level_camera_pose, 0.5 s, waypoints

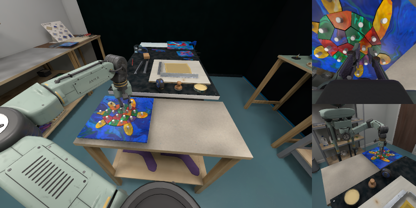R -165 433 455, 0 100 0, 91 0 41, 21. Base. Camera 495, 0 67 74, 100 0 0
R459608364500600500591500541021 B500500500

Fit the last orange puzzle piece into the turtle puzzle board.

R456589358500600500591500541066
